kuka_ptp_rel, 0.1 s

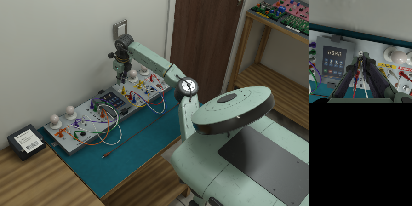R joints 48 107 -82 61 -80 98 5, 857 -164 966, 13 3 -99, 18 -98 -1, 11. Torso joints 583. Base. Camera -166 676 2112, 48 -52 -70, -70 -71 5

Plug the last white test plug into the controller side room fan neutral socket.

PTP_REL {A1 0.14, A2 -0.27, A3 -0.14, A4 0.25, A5 -0.12, A6 -0.27, A7 0.04}
GRIP(2.0)
